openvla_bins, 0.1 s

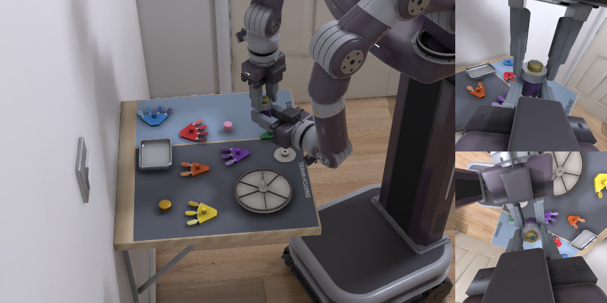R 85 -120 1643, 5 70 71, -74 50 -45, 37. L 83 -93 1677, -66 -40 63, 74 -48 47, 33. Base. Camera 1244, -3 -71 -70

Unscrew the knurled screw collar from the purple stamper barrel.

128 128 128 127 100 100 0 128 128 128 128 128 128 0 128 128 128
